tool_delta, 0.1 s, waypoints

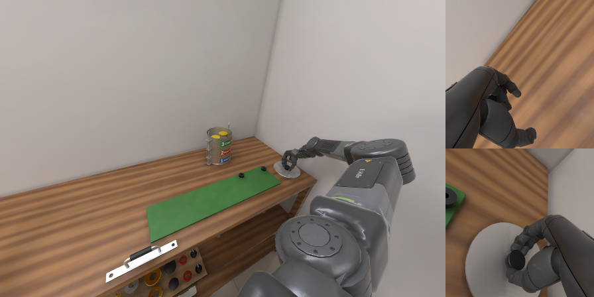R 394 528 654, 0 100 0, -30 0 95, 25, tips 15 25 125, 24 64 126, 7 65 125, -10 40 59, -21 40 53. L -639 456 157, 0 100 0, 15 0 -99, 35, tips 15 -12 124, 15 -81 125, 6 -43 74, -10 -40 66, -21 -39 60. Base. Head -49 31. Camera 554, 3 54 84, 100 -5 0

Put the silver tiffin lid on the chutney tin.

R500500499500500500486t502511497i499494499m500496499r500500499l500501498 L500500500500500500501t500500500i500500500m500500499r500500500l499500499 B500500500 E501500
